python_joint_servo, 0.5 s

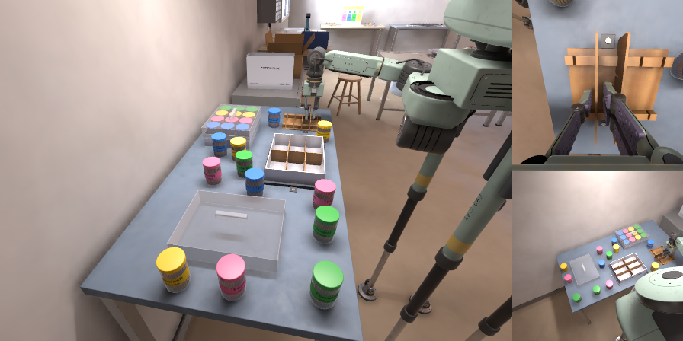R joints 105 96 -84 93 -83 95 -103, 512 -457 48, 0 0 -100, 100 3 0, 18. Torso joints 597. Base. Camera 526 656 506, 18 -80 -58, -98 -21 -1
arm.servo_j([1.833, 1.678, -1.473, 1.631, -1.456, 1.662, -1.797])
arm.gripper.move(0.018)
torso.move(0.597)
base.move(0.000, 0.000, 0.000)

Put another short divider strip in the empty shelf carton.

arm.gripper.move(0.000)
